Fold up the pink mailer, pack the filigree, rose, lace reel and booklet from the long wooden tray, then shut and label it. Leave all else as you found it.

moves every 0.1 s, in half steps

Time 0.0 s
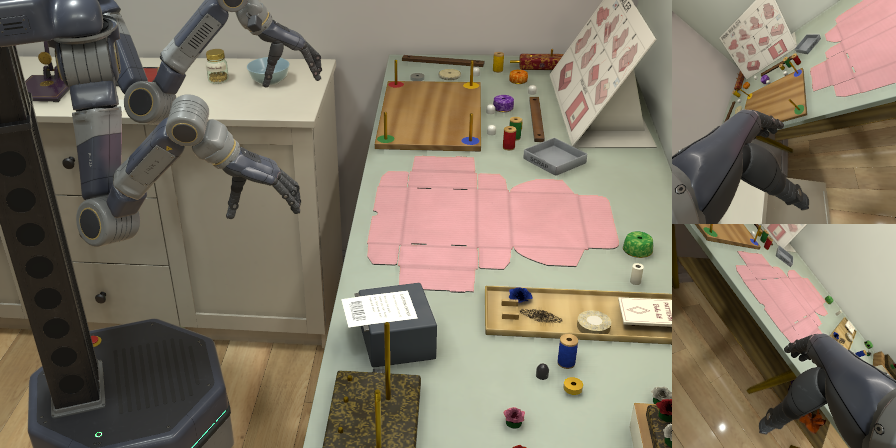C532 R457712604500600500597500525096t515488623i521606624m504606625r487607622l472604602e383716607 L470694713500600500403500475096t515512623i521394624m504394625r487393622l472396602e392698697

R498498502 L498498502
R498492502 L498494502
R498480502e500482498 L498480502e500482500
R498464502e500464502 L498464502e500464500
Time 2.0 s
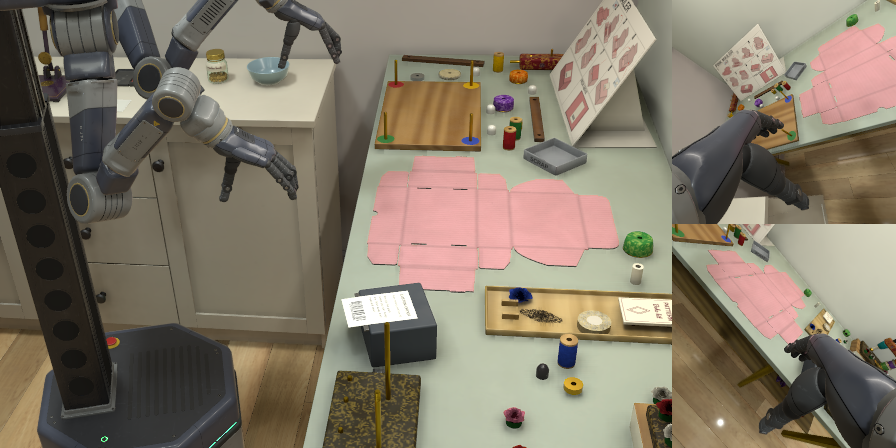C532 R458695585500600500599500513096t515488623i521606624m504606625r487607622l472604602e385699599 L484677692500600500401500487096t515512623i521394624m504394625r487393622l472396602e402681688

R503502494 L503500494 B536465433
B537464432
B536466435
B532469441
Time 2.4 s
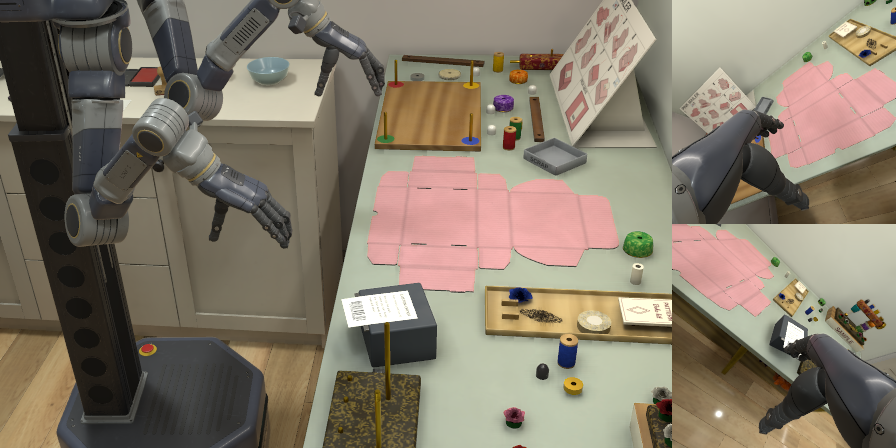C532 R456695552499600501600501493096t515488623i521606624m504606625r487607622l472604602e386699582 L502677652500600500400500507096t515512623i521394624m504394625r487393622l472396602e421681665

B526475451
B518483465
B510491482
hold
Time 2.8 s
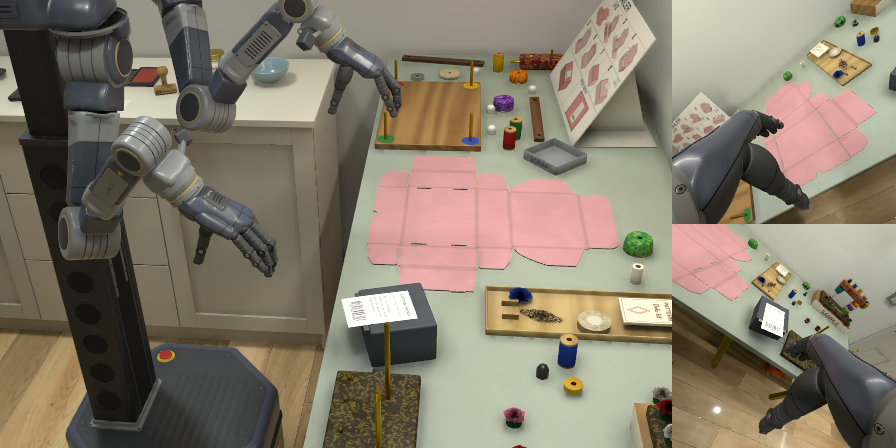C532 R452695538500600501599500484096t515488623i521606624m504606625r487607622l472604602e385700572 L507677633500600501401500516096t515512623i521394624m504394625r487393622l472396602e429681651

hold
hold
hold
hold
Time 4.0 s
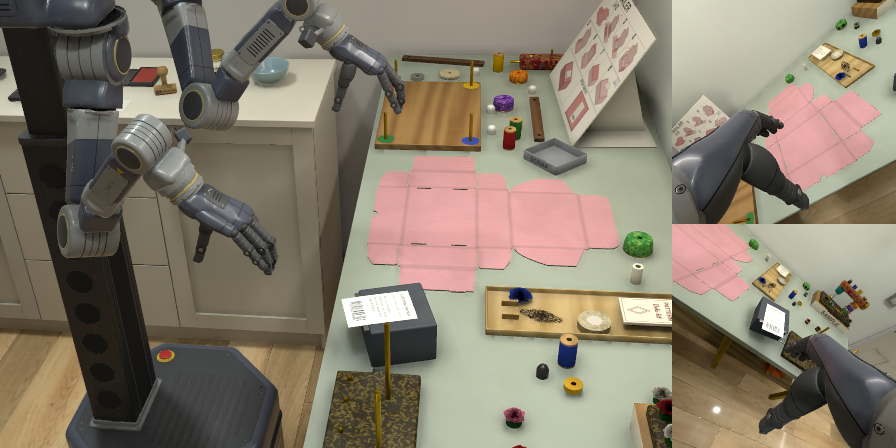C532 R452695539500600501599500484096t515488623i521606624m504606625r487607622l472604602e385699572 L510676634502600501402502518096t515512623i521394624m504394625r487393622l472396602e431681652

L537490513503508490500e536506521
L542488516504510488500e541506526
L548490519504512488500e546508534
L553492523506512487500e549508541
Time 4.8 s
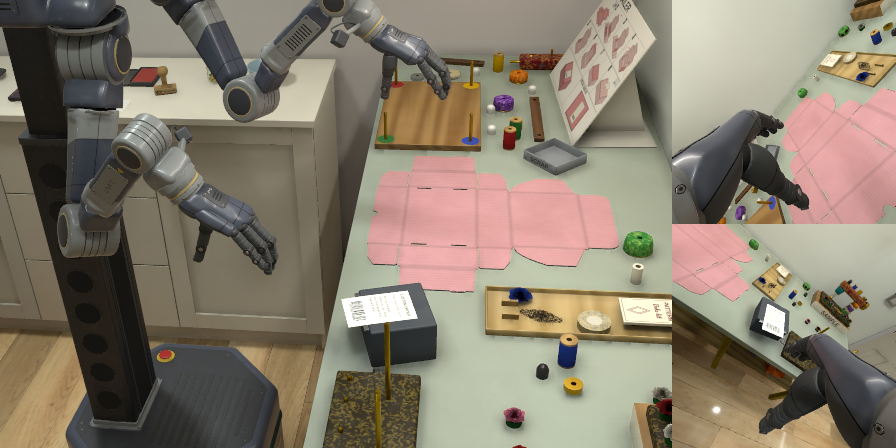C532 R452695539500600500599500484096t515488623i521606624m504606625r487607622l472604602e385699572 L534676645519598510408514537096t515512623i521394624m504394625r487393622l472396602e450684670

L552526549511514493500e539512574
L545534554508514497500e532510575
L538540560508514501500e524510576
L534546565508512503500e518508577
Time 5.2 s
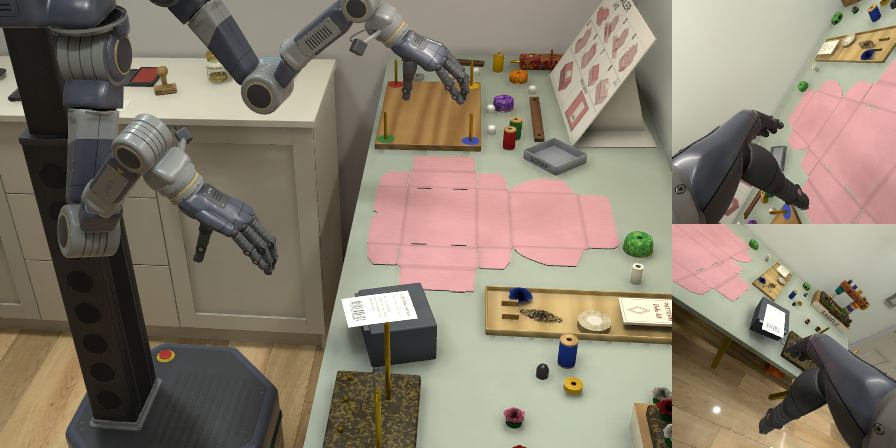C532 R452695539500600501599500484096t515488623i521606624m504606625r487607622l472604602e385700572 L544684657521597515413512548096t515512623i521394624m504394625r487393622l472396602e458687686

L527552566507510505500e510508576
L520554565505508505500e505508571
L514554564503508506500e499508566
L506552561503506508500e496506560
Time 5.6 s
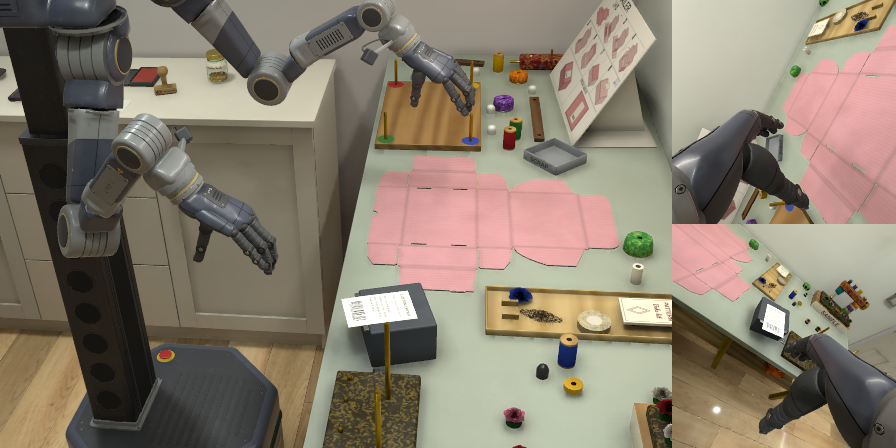C532 R452695539500600501599500484096t515488623i521606624m504606625r487607622l472604602e385700572 L548696671517597518416505554096t515512623i521394624m504394625r487393622l472396602e459689702

L503548555501504508500e493504552
L500544548499502506500e490502543
L496536542499502506500e491502535
L495528534e494502527
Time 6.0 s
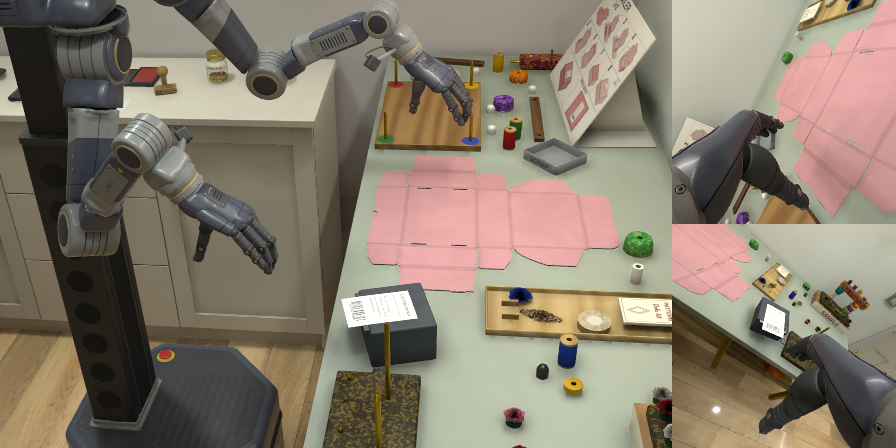C532 R452695539500600500599500484096t515488623i521606624m504606625r487607622l472604602e385699572 L548705681513598518417501555096t515512623i521394624m504394625r487393622l472396602e457689712

L497520524499500504500e496502518
L496510514e499498510
hold
hold
hold
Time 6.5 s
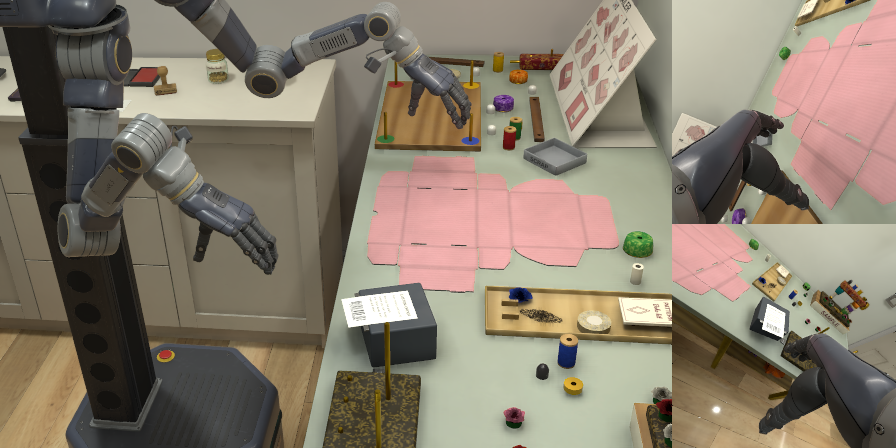C532 R452695539500600500599500484096t515488623i521606624m504606625r487607622l472604602e385699572 L548707683511598517417500555096t515512623i521394624m504394625r487393622l472396602e456690715

hold
hold
L498498502
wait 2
L498498502
R502500500
R508502499
R516502500500498500500 L498498502
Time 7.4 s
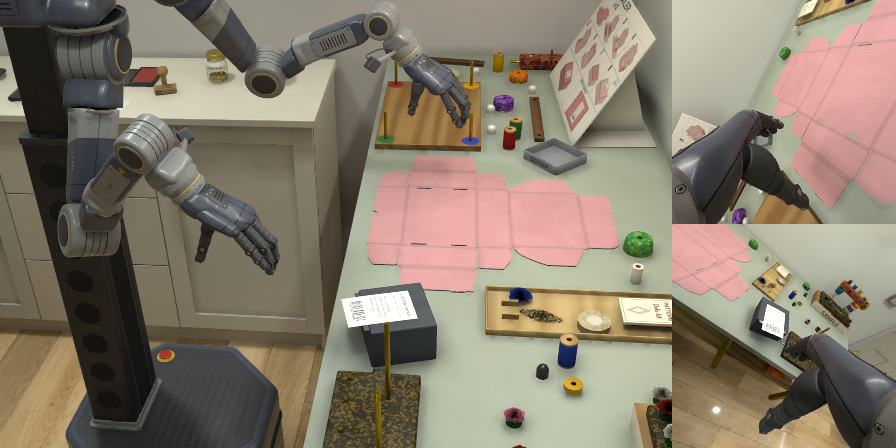C532 R453695539500600500599500484096t515488623i521606624m504606625r487607622l472604602e385699572 L548707683511598517417500555096t515512623i521394624m504394625r487393622l472396602e456690715

R524504499500496502500e516498488
R534506499498496502500e522498485
R546508502498496502500e524496485
R556510503498494502500e530494484
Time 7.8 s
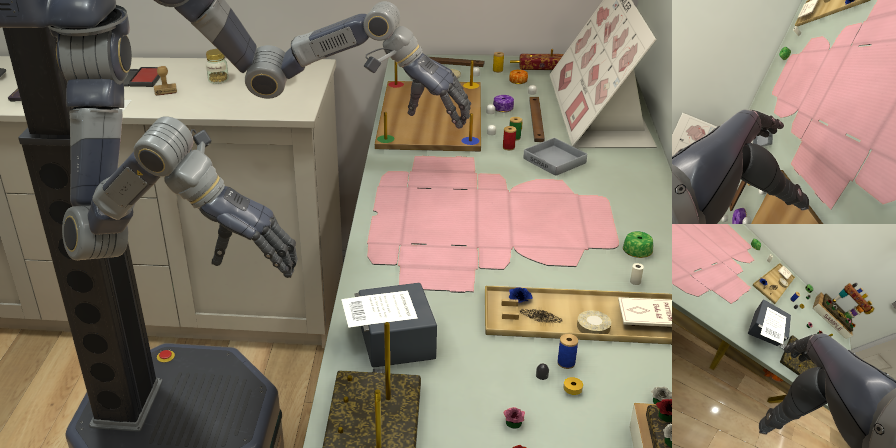C532 R460697539498600500599502487096t515488623i521606624m504606625r487607622l472604602e389698569 L548707683511598518417500555096t515512623i521394624m504394625r487393622l472396602e456690715

R564512507498492502500e537494483
R573512514496492499500e542494485
R580512519494492499500e548492488
R585512526494490501500e552490489
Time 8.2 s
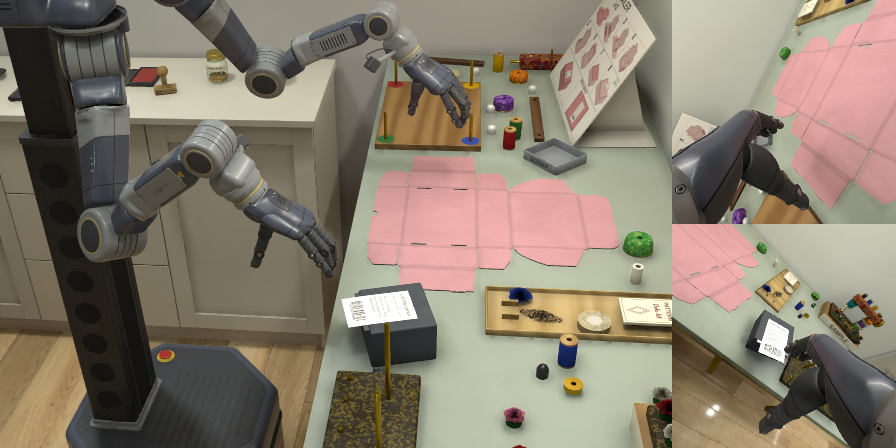C532 R477700541497600497600503493096t515488623i521606624m504606625r487607622l472604602e398697565 L548707683511598518417500555096t515512623i521394624m504394625r487393622l472396602e456690715

R590512536494488499500e557490494
R593512545494488499500e561490500
R594512555492488499500e564490507
R594510565492486497500e563490512
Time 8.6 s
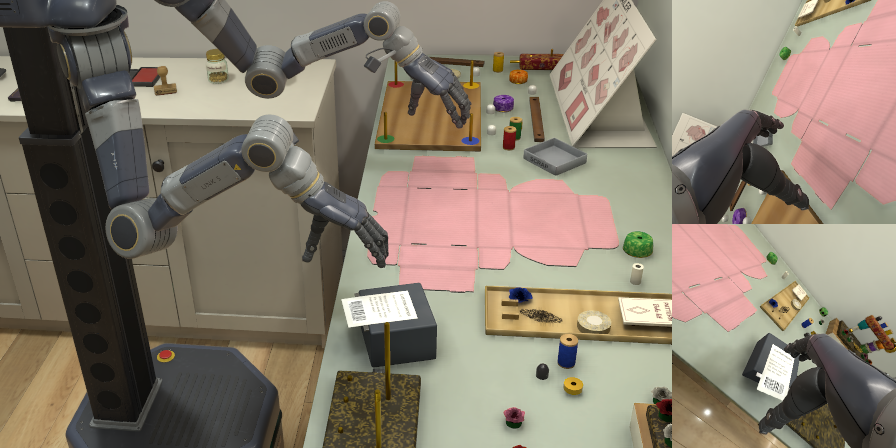C532 R497703550496600492600504502096t515488623i521606624m504606625r487607622l472604602e412694565 L548707683511598518417500555096t515512623i521394624m504394625r487393622l472396602e456690715

R589512572492486497500e562490518
R584510578492486497500e559488524
R578508583493486495500e557488528
R569506586493486495500e552490531
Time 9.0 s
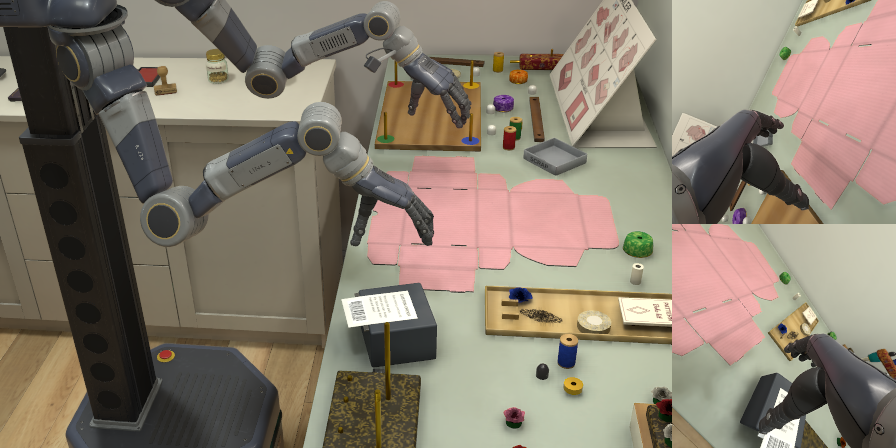C532 R517705566499599486599503513096t515488623i521606624m504606625r487607622l472604602e425692569 L548707684511598518417500555096t515512623i521394624m504394625r487393622l472396602e456690715

R559506587493486495500e548490535
R551504584495486495500e542490534
R542504576497488496500e536490531
R533504567497490496500e529492528
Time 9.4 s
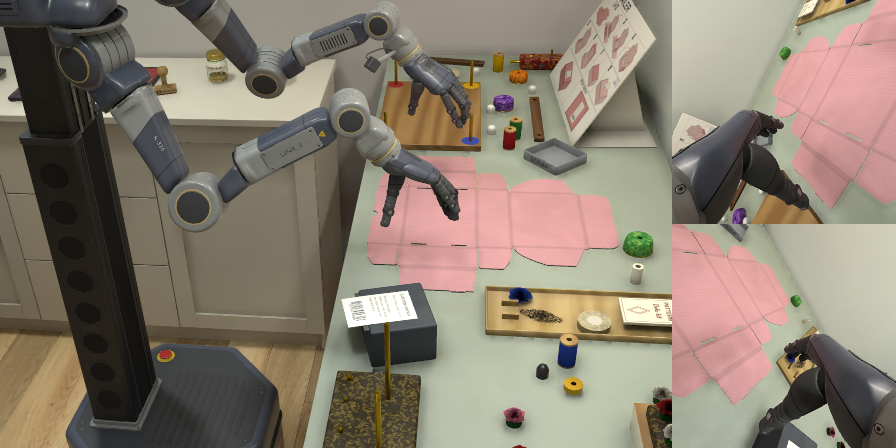C532 R529707584503598482597501523096t515488623i521606624m504606625r487607622l472604602e434690576 L548707684511598517417500555096t515512623i521394624m504394625r487393622l472396602e456690715

R525502558496492497500e523494525
R516502545496494497500e517494520
R510500532498496498500e512496514
R504500517
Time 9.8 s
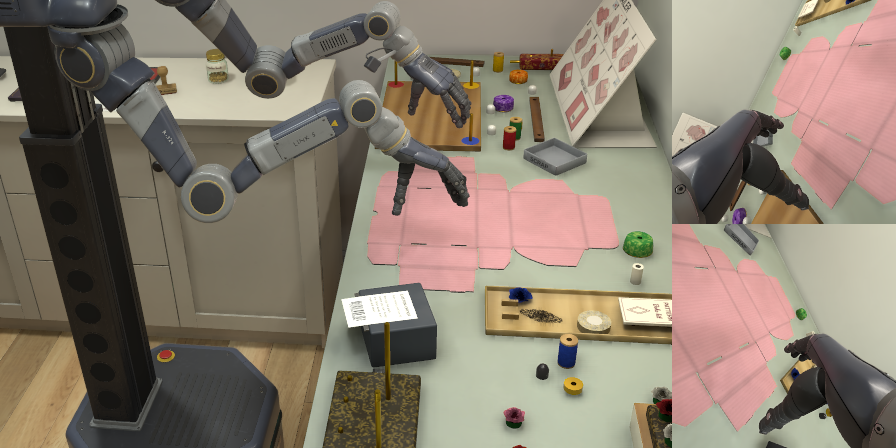C532 R534707593505598480596501527096t515488623i521606624m504606625r487607622l472604602e438689581 L548707684511598517417500555096t515512623i521394624m504394625r487393622l472396602e456690715

hold
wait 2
R498498500
hold
R496496499
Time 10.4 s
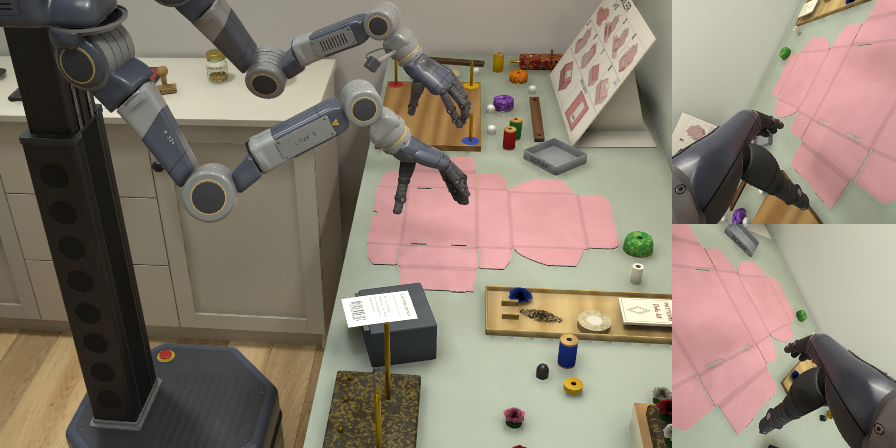C532 R534707595506598480596500528096t515488623i521606624m504606625r487607622l472604602e438689581 L548707684511598517417500555096t515512623i521394624m504394625r487393622l472396602e456690715

hold
hold
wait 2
Li501500500r500513502l500503502
Li502500500m501500500r500540494l502524507
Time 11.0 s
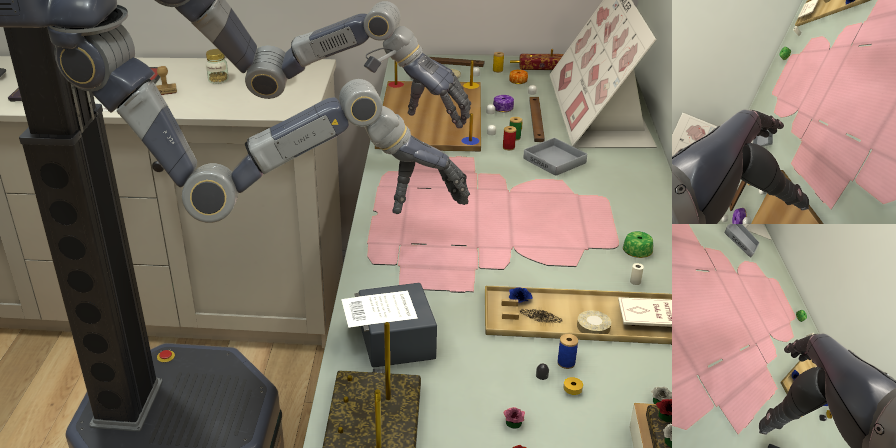C532 R534707595506598480596500528096t515488623i521606624m504606625r487607622l472604602e438689581 L548707684511598517417500555096t515512623i521394624m504394625r487395622l472396602e456690715

Lm502500500r502562468l506556494
Li502500500r503552450l507562465
Lr502526453l505540454
Lr501505473l502511463
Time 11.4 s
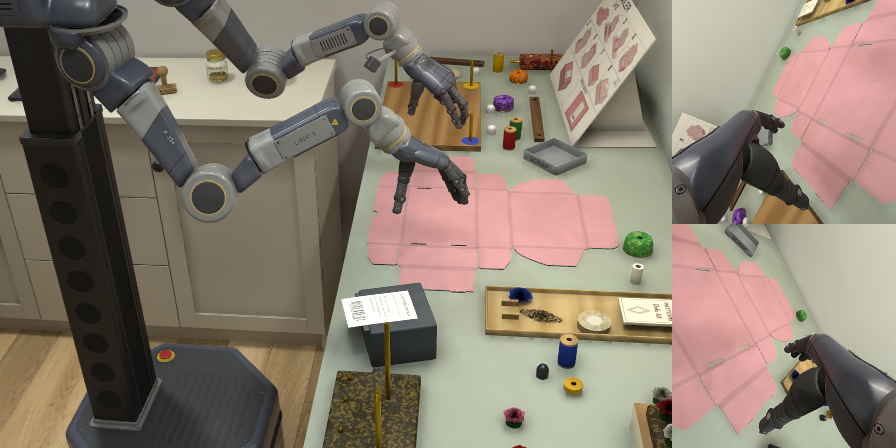C532 R534707595506598480596500528096t515488623i521606624m504606625r487607622l472604602e438689581 L548707684511598517417500555096t515512623i524395624m506394625r490460577l479462576e456690715

Ll500500487
Ll501500497
Rt500498500i500503499m500501500 Lr500500499l501500498
Rt500492496i500510495m500506497r500503499l500501499 Lr500500499l501500498
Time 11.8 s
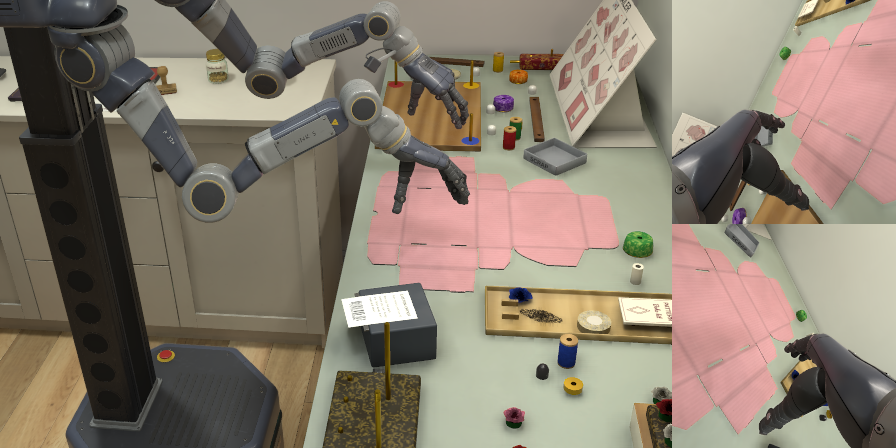C532 R534707595506598480596500528096t515487623i521607624m504607625r487607622l472604602e438689581 L548707684511598517417500555096t515512623i524395624m506394625r490460567l479462561e456690715

Rt500484491i500517490m500510493r500508495l499506496
Rt503480487i500519487m500519487r500518488l498513490 Ll500499499
Rt500483487i500517486m500518486r500520485l498517486
Rt501490491m500513490l498515485
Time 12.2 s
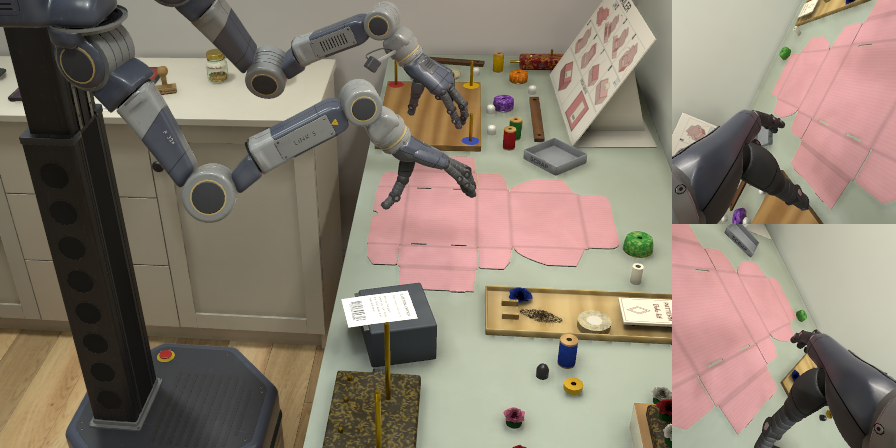C532 R534707595506598480596500528096t516466609i521626611m504626612r487626609l470618592e438689581 L548707684511598517417500555096t515512623i524395624m506394625r490460566l479461560e456690715

Rt499496496i500505494m500507495r500508493l499509490
Rt498499499m500503498l499505494
Rt499501501i500498502m500498502r500499501l501499501
R505510495494500499500t500508507i500489509m500489509r500489509l502489511 L505510505504500499500
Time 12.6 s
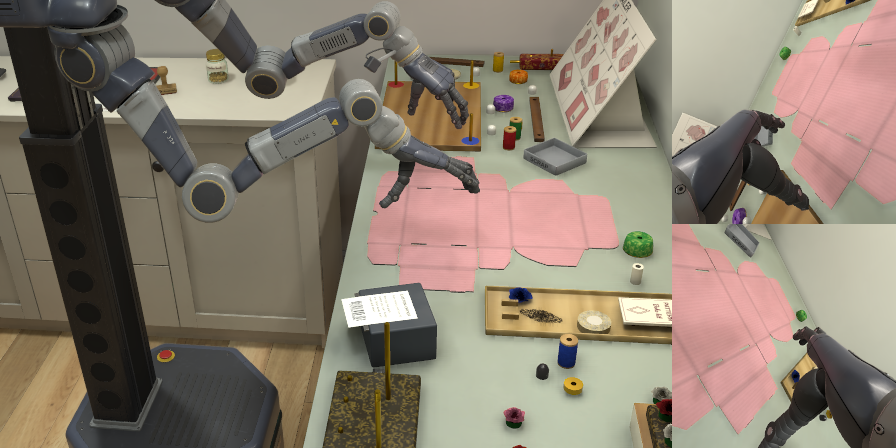C532 R534707595506598480596500527096t515465608i521628608m504629610r487629606l470621588e438689581 L548707684512598518417500555096t515512623i524395624m506394625r490460566l479461560e456690715

R514528484488500500500t500512509i500488510m500487510r500488510 L519528511512500498500
R521538479484500502500t500512508i500487509m500487509r500488509l501488510 L527538512517498496500
R523540479482502502500t500509505i500487508m500487508r500488508l500491507 L528540514519498496500
R523540479482502502500t500505503i500488507m500488507r500488507l500496503 L528540514519498496500
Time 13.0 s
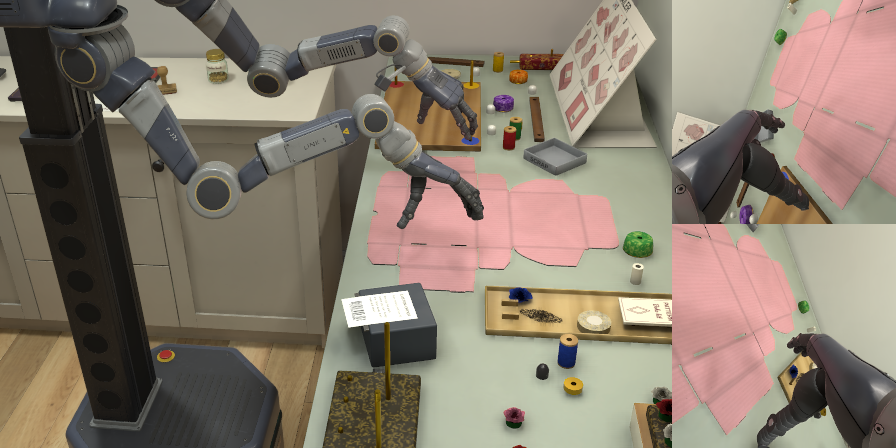C532 R539716590504594467596505526096t515478617i521612620m504612622r487614618l472607601e440688581 L554716687513594530416494554096t515512623i524395624m506394625r490460566l479461560e457689714

R521540479482502502500t500503502i500495503m500495503r500495503l500496502 L526540514517498496500
R519540480482502502500t500503502i500495502m500496502r500495503 L522540513517498494500
R516544484482502502500t500505503i500498501r500498501 L520542513519498494500
R514546488486502500500i500500501m500499500 L517546508514498498500
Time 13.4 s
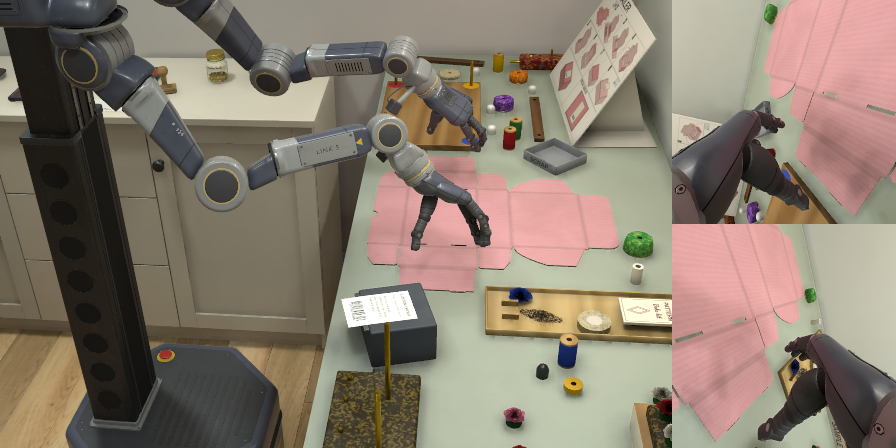C532 R544725585501589455597511524096t515483620i521607624m504607625r487607621l472604602e443685583 L560725690515589543415490552096t515512623i524395624m506394625r490460566l479461560e459688712

R509548491t500506502i500494503m500496501 L511548506
R503546494t500502501i500499500m500499500 L505546505500500498500
R499542496t500505501i500497501 L500542502
R496532499t500501501i500503499 L498532500
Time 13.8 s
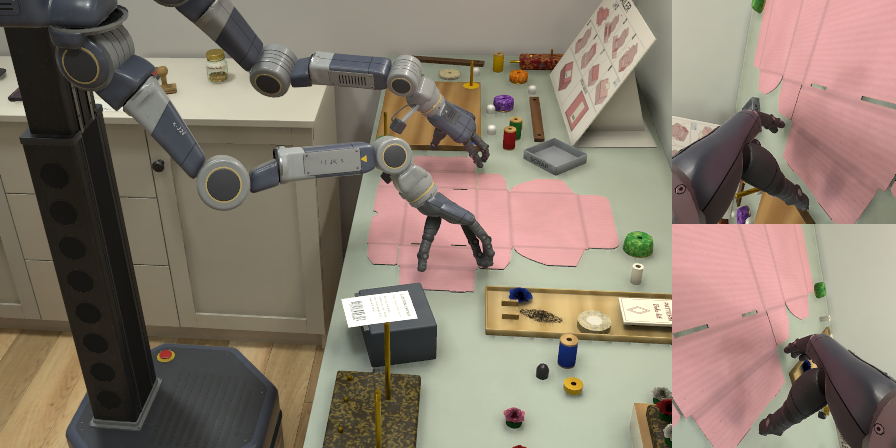C532 R545735584501589454597511523096t515488622i521604625m504605625r487607621l472604602e443686584 L561735691515589543415490551096t515512623i524395624m506394625r490460566l479461560e459688711

R496522501m500501500 L496522499
R498516502t500500501 L496516499
R498516500 L498516500
R498510500 L498514502
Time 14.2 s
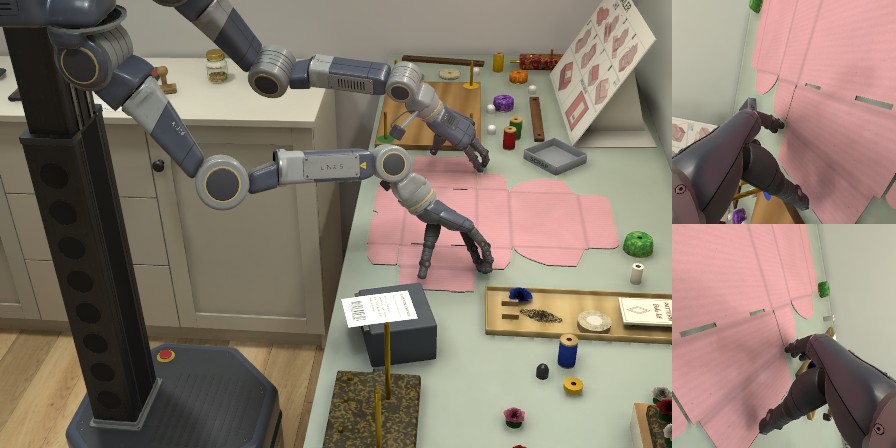C532 R545738584502589454597510523096t515488623i520606624m504606625r487607621l472604602e443686585 L561738691517589543415491552096t515512623i522395624m506394625r490460566l479461560e459688711

Li501499500
Li502499500
Ri502499500
Ri502500500 Li503499500
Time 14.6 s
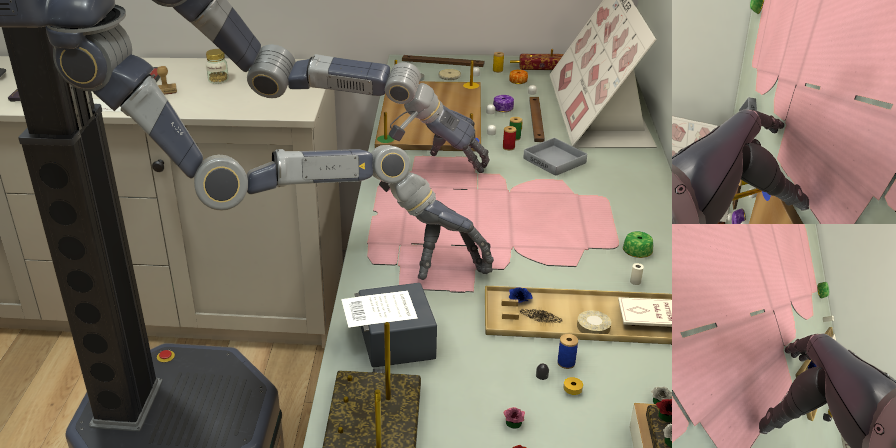C532 R545739584503589454597509524096t515488623i520605624m504606625r487607621l472604602e443686585 L561738691517589542415492552096t515512623i522394624m506394625r490460566l479461560e459688711

R495502493 L494506499
R491496489t500499500i503500500 L489500492
R469494490 L469498490i504499500
R443496492 L440498494
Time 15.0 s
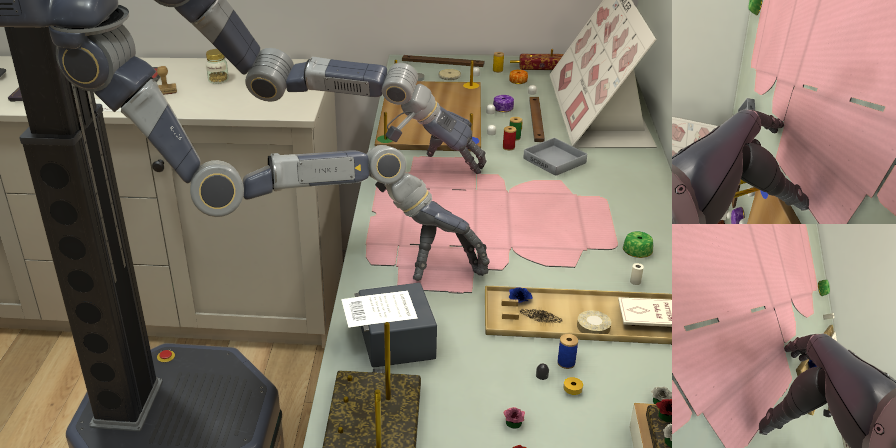C532 R541738582502589454597510523096t515488623i522607624m504606625r487607621l472604602e440688584 L558738690516589543415491551096t515512623i523392623m506394625r490460566l479461560e457690711

R428498494i500499501 L426498496
R428498496i500498501 L426498496i503503501
R434498497 L434500497
R438500496 L438502498
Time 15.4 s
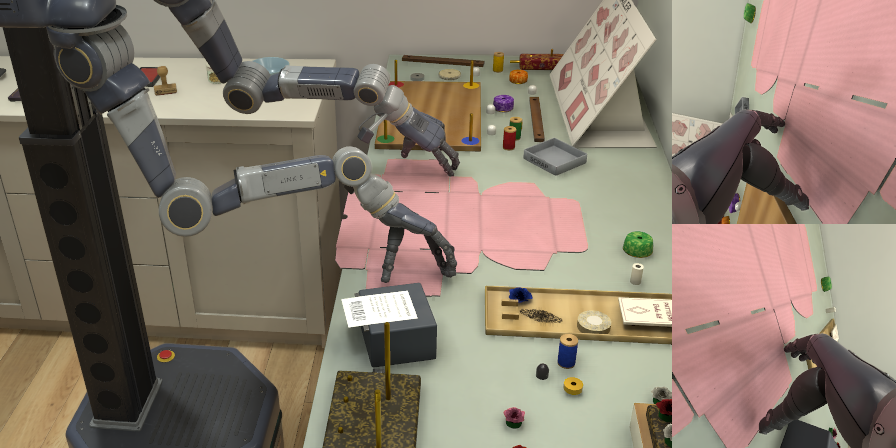C532 R526738582502589454597510523096t515488623i522606624m504606625r487607621l472604602e426697583 L543738689516589543415491551096t515512623i525393624m506394625r490460566l479461560e444698712

R438500496 L438502496i500502501
R438500496i499498500 L436502495i500503501
R436500495i499497500 L434502497i500504501
R436500495i500496501 L434500497i500504501
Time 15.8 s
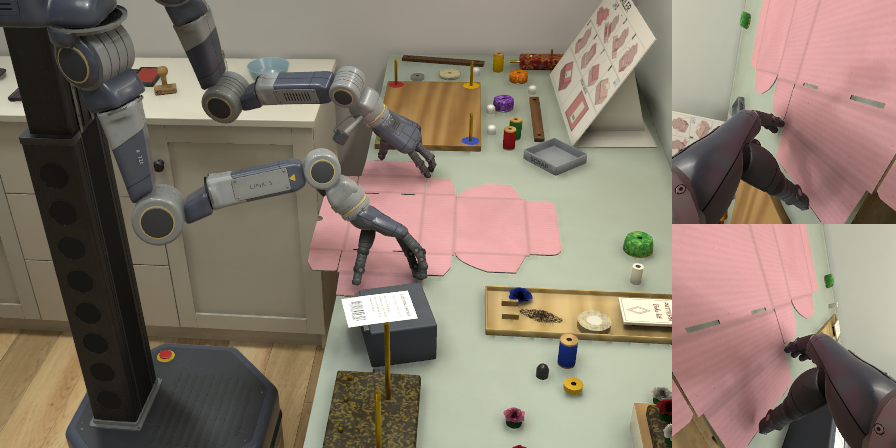C532 R513738581502589454597510524096t515488623i521605624m504606625r487607621l472604602e413702587 L530738688516589543415491551096t515512623i524393624m506394625r490460566l479461560e432702711

R436500495i500494502 L436502497
R438500496i500492503 L438502498i500504501
R456500496 L456502498
L480502499i501503501
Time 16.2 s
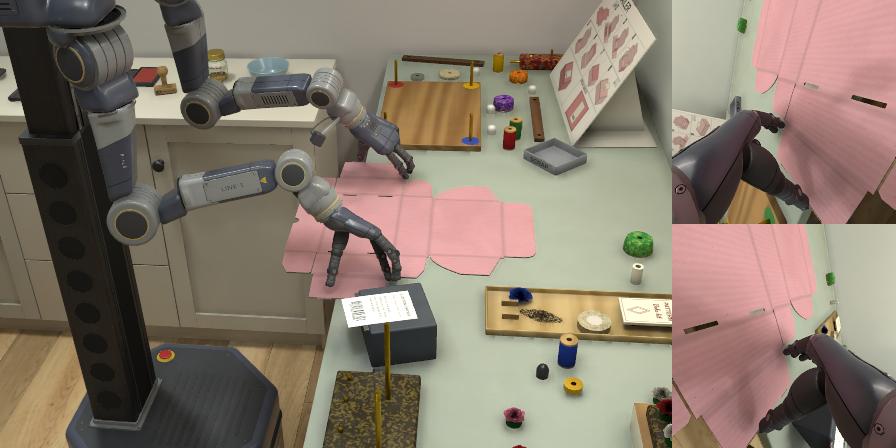C532 R502738580502589454597510524096t515488623i521600626m504606625r487607621l472604602e401705592 L519738687516589543415491551096t515512623i524395624m506394625r490460566l479461560e420705709

Ri500496501 Li501503501
R500502500 Li501505501
Ri500498500 Lt500498501i501507503m500502500
R498488500i501499500 L496482499494506499500t500490502i500505502m500510500
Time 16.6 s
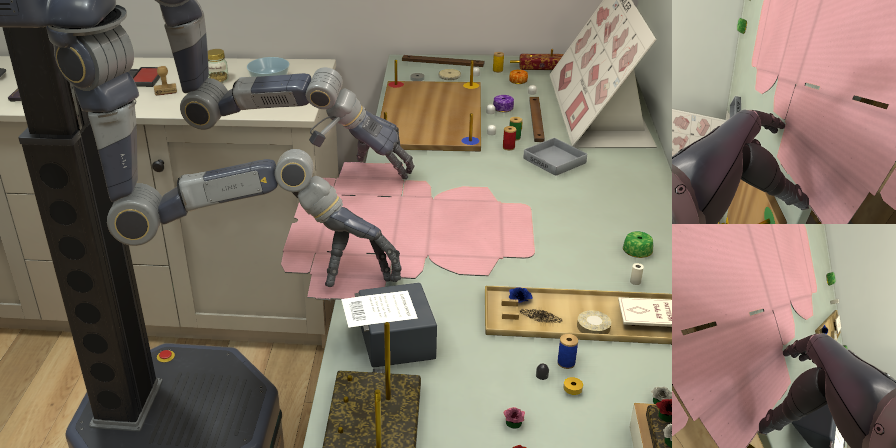C532 R502738580502589454597510523096t515487623i520599626m504606625r487607621l472604602e401705592 L519737687516589542415491552096t515511623i524397625m506395625r490460566l479461560e420705709

R502468500i501500500 L490454497482514498500t500489501i500503501m500512500
R510470519504492503500i500503499 L476446487474518497500t500486501i500499500m500512500
R512488548512482504500i500507498 L457462474472520496500t500490500m500512500
R512500564517474506500 L442480466472522496500t500489500m500512500
